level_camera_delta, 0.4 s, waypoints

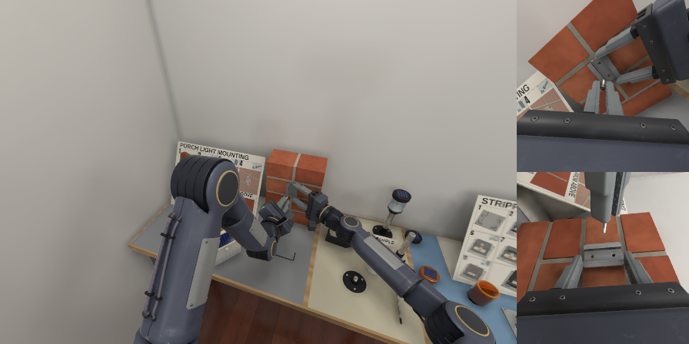R 145 563 628, -64 0 77, -1 -100 0, 63. L 94 553 572, 38 12 92, 66 65 -37, 8. Base. Camera 746, 0 59 81, 100 0 0

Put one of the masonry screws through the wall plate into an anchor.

R500500501499500501490 L518494521515493503492 B500500500
